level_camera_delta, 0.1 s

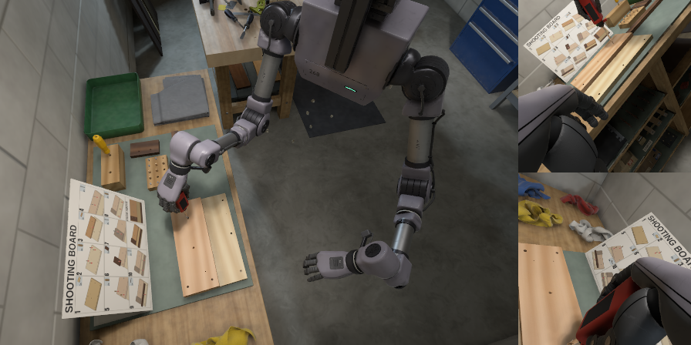R -245 903 392, -1 100 -1, -51 -1 -86, 36, tips 15 22 124, 23 72 126, 5 72 125, -13 71 122, -32 67 110. L 230 947 198, 0 100 0, 100 0 -9, 88, tips 15 5 124, 25 -98 126, 5 -98 125, -15 -99 122, -38 -94 107. Base. Camera 1109, 2 87 49, 100 -2 0

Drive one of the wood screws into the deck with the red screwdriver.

R503513505501500499485t504534488i499480495m500484494r500495499l500500500 L501500501500500500501t501499500i500501500m500500500r500500500l499497499 B500500500
